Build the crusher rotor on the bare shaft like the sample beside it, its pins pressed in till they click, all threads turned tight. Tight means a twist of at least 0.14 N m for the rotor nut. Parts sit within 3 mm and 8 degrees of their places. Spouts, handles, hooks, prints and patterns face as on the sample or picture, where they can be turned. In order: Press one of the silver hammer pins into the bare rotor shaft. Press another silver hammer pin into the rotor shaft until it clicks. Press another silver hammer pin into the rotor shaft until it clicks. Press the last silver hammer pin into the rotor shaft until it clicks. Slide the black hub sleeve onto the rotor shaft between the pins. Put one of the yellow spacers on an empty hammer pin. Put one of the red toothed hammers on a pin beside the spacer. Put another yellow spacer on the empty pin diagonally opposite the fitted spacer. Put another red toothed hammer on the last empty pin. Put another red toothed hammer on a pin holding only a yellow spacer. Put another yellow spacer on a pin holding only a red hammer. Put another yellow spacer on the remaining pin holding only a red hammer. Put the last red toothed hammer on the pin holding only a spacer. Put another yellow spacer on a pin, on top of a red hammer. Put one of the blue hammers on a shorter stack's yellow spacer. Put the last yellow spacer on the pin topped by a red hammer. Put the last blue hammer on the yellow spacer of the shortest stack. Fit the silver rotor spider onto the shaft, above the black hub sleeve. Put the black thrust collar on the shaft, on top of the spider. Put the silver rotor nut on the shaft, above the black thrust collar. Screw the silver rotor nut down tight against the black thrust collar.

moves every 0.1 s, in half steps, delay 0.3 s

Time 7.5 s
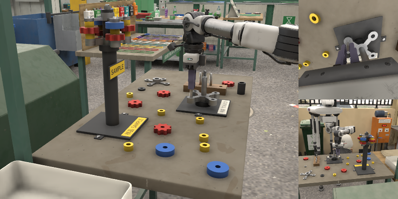C518 R539580527501600500533500594011e591528453

R500498500500500500508
hold
hold
hold
hold
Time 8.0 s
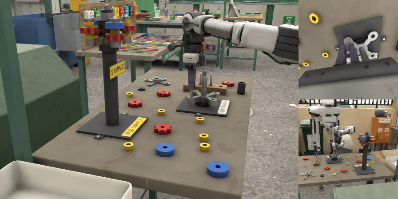C518 R539580527501600500533500594018e591528453

hold
hold
R500484500500500500515
R500462500
R502432502
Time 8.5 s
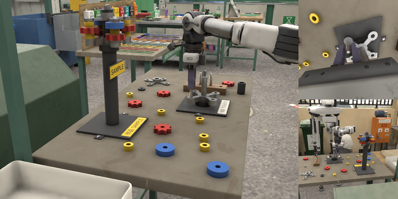C518 R539580527501600500533500594019e591528453

R505414507
R516412530
R531430555
R543466580
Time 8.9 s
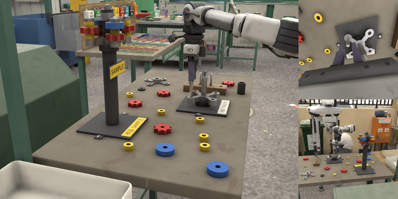C518 R539570528501600500533500594028e591524454

R550498593
R555520598
R554526596
R552528596
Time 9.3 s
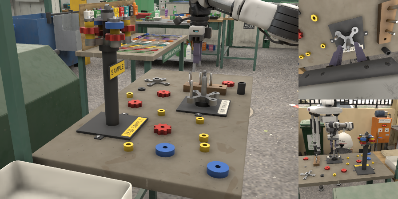C518 R546559540501600500533500594034e590516461

R552528596
R552534594
R548540587
R534548565
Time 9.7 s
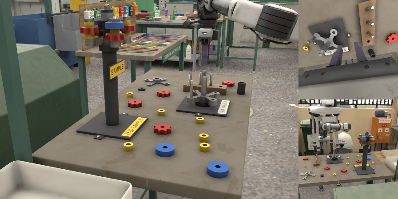C518 R557564560501600499533500594034e586517473

R521548539
R509532517
R503512506
hold
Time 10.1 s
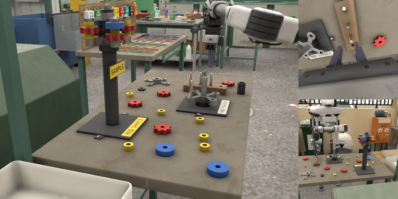C518 R566573576501600499533501594034e583520486

hold
R500518498
R500536500
R498550500
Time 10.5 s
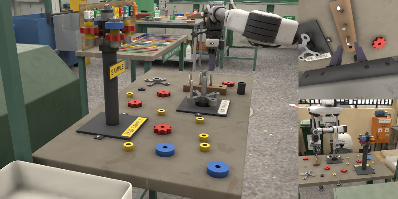C518 R567575577501600499533500594034e582522488

R500548500500500500473
R500534500
R500516500
R500504500
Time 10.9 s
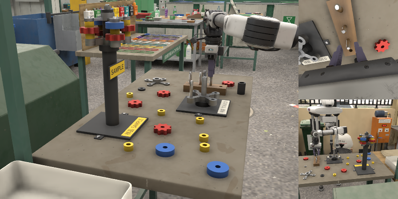C518 R567583577501600500533500594034e582525488

hold
R500500500500500500494
R500500500500500500495
R500500500500500500495
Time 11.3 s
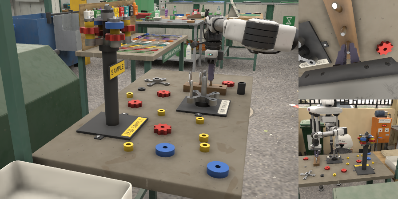C518 R567586577501600500533500594011e581527488

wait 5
R500486500
R500470500
R500450498
R497438492
R483432473
R467432451
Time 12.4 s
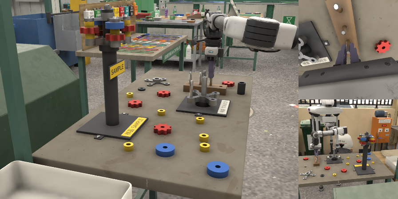C518 R567582577501600500533500594011e582526487

R453446431
R447466420
R444482415
R444494417
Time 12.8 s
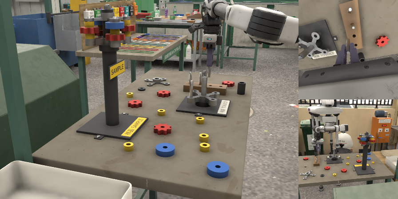C518 R562569570501600500533500594011e583519484

R449516424
R457538435
R472548458
R487544482
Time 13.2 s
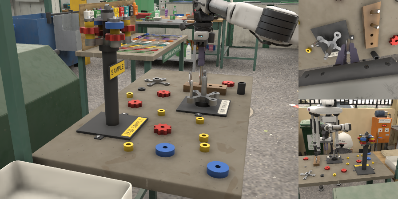C518 R551565553501600500533500594011e586518472

R498526498
R500508500
hold
hold
